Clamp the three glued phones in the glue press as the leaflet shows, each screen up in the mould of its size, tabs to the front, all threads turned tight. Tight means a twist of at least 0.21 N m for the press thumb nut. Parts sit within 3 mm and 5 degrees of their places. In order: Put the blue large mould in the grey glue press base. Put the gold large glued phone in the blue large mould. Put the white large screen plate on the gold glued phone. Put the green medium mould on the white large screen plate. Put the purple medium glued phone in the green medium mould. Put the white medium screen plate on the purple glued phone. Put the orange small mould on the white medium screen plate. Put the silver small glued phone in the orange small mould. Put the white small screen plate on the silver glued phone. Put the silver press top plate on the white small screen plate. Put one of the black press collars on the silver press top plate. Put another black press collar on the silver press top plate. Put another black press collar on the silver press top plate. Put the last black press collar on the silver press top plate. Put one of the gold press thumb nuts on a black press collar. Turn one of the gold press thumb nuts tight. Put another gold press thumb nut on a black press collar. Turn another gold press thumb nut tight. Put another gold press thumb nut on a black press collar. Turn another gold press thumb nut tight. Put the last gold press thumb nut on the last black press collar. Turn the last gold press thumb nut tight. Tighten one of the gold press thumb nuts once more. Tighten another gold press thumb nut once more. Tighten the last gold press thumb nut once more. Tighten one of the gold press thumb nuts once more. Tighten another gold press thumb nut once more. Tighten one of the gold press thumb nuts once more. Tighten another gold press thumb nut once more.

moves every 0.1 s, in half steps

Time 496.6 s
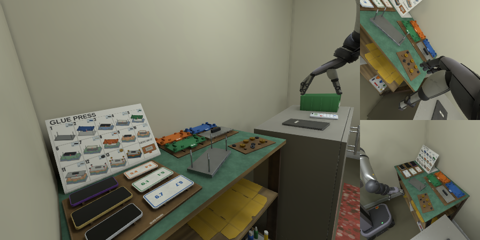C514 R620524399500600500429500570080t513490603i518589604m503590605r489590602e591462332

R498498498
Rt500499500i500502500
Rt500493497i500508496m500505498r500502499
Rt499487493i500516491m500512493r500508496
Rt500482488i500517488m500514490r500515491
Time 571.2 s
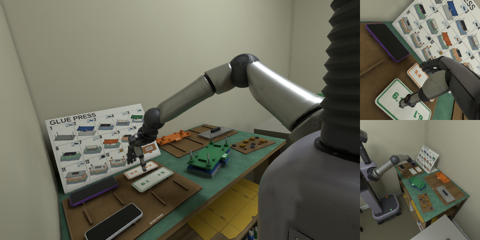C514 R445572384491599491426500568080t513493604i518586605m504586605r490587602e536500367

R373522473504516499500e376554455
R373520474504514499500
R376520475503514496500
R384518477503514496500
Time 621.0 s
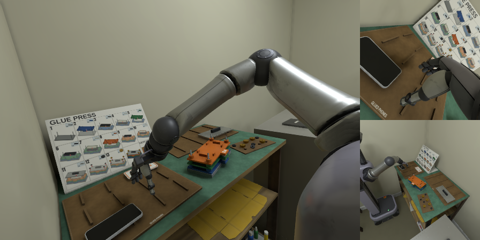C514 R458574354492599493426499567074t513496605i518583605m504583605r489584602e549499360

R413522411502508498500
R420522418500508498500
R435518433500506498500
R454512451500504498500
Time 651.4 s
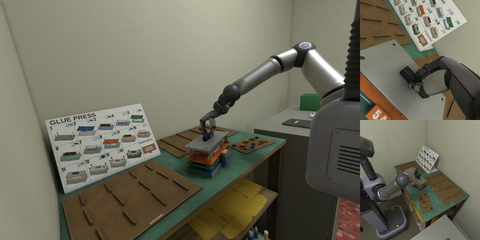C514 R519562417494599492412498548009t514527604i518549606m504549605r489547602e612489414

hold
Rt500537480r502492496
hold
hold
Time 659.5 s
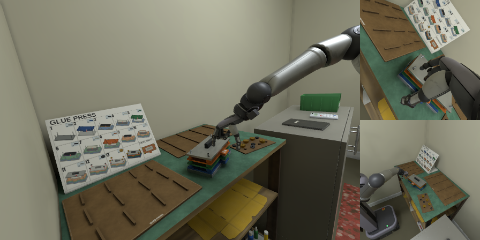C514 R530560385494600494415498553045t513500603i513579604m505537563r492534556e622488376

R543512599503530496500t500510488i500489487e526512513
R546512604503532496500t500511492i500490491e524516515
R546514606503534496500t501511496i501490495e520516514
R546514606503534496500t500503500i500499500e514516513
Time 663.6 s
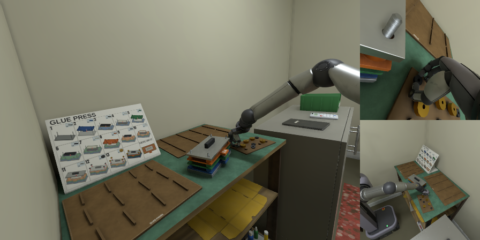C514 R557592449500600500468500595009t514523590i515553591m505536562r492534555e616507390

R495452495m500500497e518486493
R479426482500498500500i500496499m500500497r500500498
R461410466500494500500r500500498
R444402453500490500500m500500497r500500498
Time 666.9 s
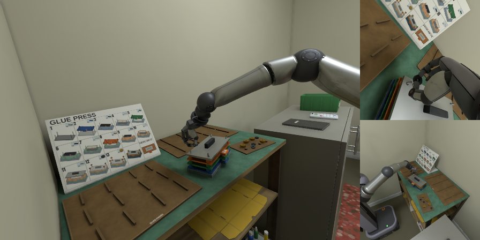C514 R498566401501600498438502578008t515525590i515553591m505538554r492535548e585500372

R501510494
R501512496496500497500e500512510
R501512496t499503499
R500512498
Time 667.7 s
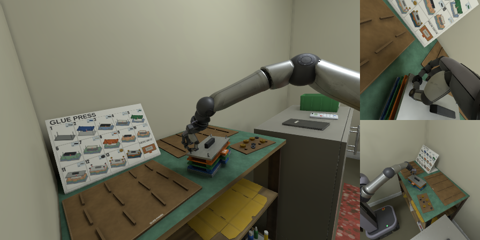C514 R499571401503600496438505578008t514525590i515553592m505538554r492535548e584503374

R500512498
R500510498
R500508498
hold
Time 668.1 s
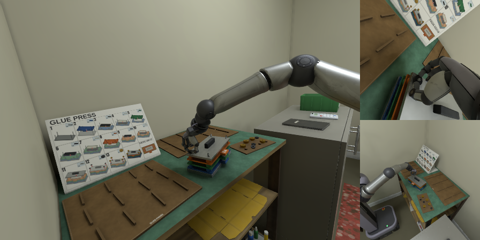C514 R499573401503600496438505578008t514525590i515553592m505538554r492535548e583503374

hold
hold
Rt501502499
Rt500501500i500499500
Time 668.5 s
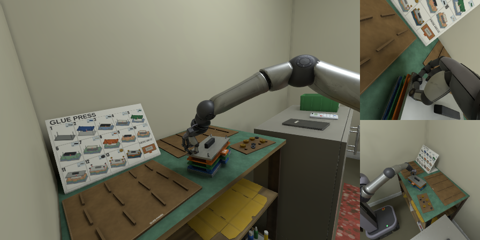C514 R499573401503600496438505578008t514524590i515553591m505538554r492535548e583504374

Rt500499500i500501500
Rt500498500i500502500
Rt499496501i499504500
Rt499495500i499504500
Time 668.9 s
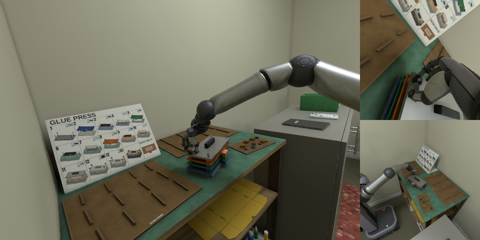C514 R499573401503600496438505578012t514522591i514555592m505538554r492535548e583504374

Ri499506500m500499503r500499503
Rm500499506r500499504
Rt501499500m500499506r500499505
Rm500500505r500499504
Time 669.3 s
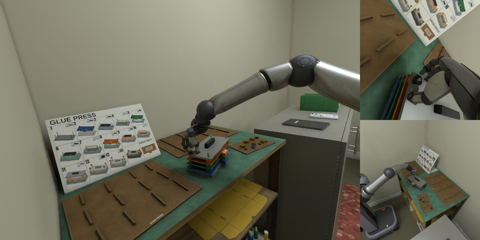C514 R499573401503600496438505578017t514519590i514560592m505536560r492534553e583504374

R500496498
R504478501r500500502
R513460506m500500501
R540452526
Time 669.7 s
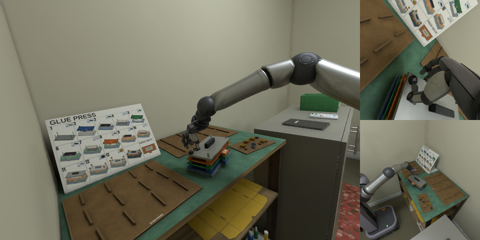C514 R500569402503600496438505578017t514518591i514561592m505537562r492534555e584502374

R569458545
R594470564502500502500e589474535
R605480570e599482539
R609490573e599492537
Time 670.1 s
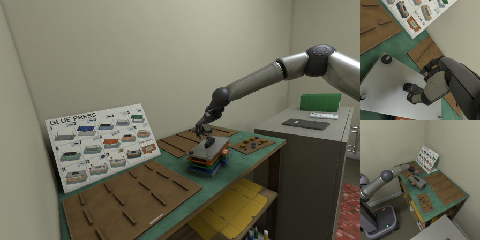C514 R516564413502600496438504578017t514518591i514561592m505536562r492534555e598497379

R607496571e596498530
R607504571502500500500e593506527
R607514571e589514525
R607522571e585520522
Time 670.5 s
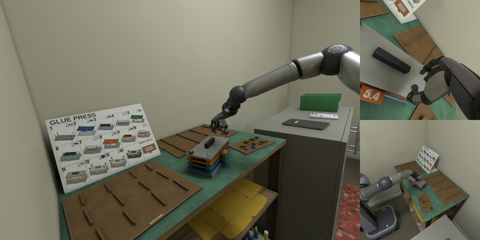C514 R535565426501600497438503578017t514518591i514561592m505536562r492534555e615498384

R605526570e582526519
R603528570502500500500e580530517
R603528570e577536514
R605530570e575540512
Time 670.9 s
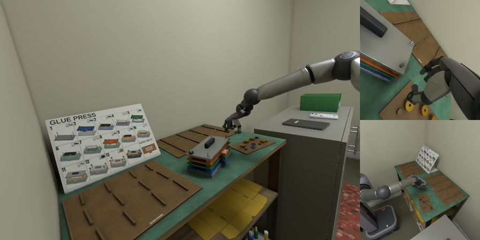C514 R554570439501600498438502578017t514518591i514561592m505536562r492534555e630503387

R605530570502500500500e569544511
R605530570e566546508
R603530570502500500500
R603528572
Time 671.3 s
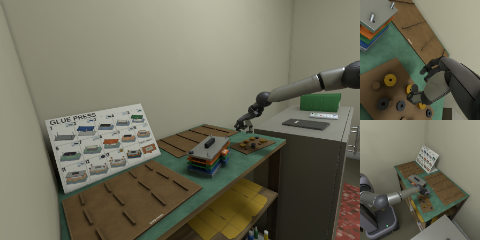C514 R573576452500600498438501578017t514518591i514561592m505536562r492534555e642511389

R605528572502500500500
R601528569
R596526564
R580522551502500500500
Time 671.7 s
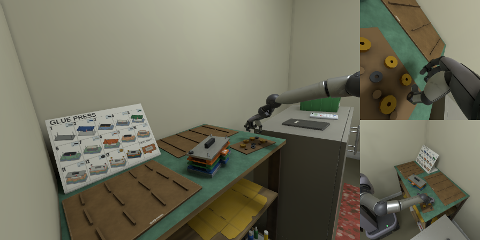C514 R588581464500600499438501578017t514518591i514561592m505536562r492534555e648519389

R560514538
R535508521
R513502508502500498500
hold
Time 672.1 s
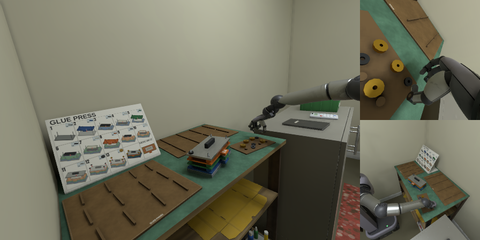C514 R596583469500600500437500578017t514518591i514561592m505536562r492534555e650522390

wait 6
R498498498
hold
hold
R496514499
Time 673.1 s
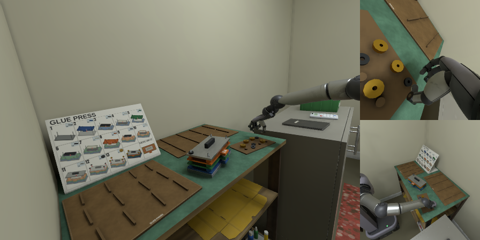C514 R596583469500600500437500578017t514518591i514561592m505536562r492534555e649522390

R494530499
R496538499
R498532500
R498526500
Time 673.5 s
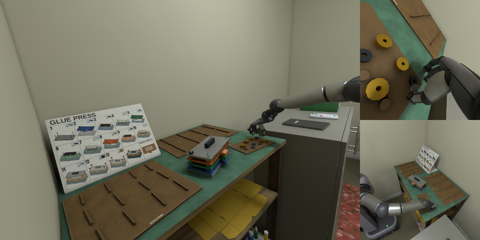C514 R595589469500600500437500578017t514518591i514561592m505536562r492534555e648524391

R498520498
R498514498
hold
hold
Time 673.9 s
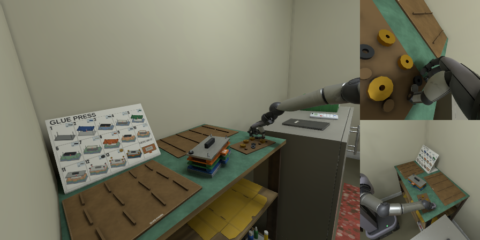C514 R595592469500600500438500578017t514518591i514560591m505536562r492534555e647525391

hold
hold
hold
R500500498
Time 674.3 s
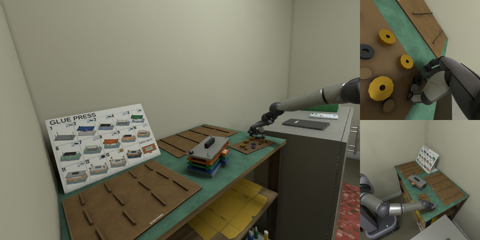C514 R595592469500600500437500578017t514518591i514560591m505536562r492534555e647525391

hold
hold
R500500498
hold
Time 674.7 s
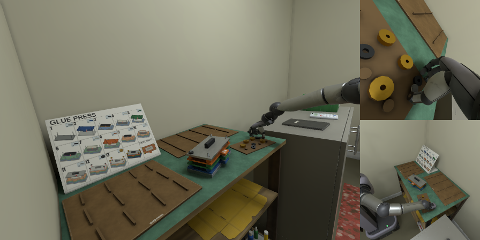C514 R595592469500600500437500578017t514518591i514560591m505536562r492534555e647525391

hold
hold
hold
hold
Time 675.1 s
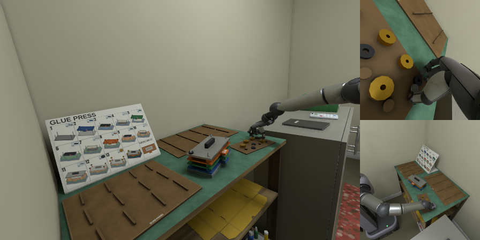C514 R595592469500600500437500578017t514518591i514560591m505536562r492534555e647525391

Rt500502500i500498501
Rt500505500i500495500
hold
Ri500495500
Rt500502500i500495500
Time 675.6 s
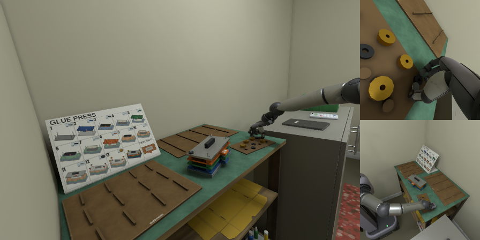C514 R595592469500600500438500578012t514522591i514557591m505536562r492534555e647525391

hold
Rt500502500i500495500
Rt500503500i500497500
Rt500499499i500499499
Rt501502498i501496498m500500498r500500498
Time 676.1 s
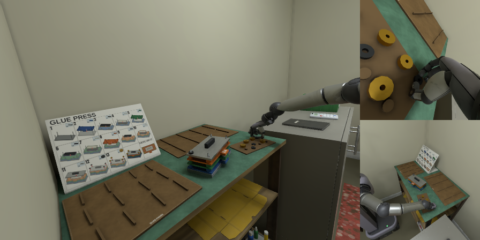C514 R595592469500600500438500578009t514524590i515554591m505536562r492534555e647525391

Rm500500497
R494484497r500500497e507504497
R489462494t500503499m500500497e507492495
R461446483i500496499r500500498
